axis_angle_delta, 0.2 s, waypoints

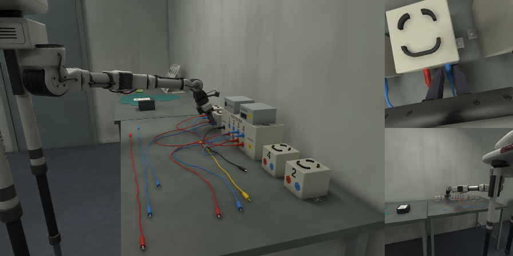R 924 333 861, 43 0 -90, 0 -100 0, 20. Base. Camera 471 -944 1239, 25 93 -29, 97 -26 -1

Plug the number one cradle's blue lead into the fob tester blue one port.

position: -0.4 0.0 0.4; gripper: 2.5
base: 0.0 0.0 0.0
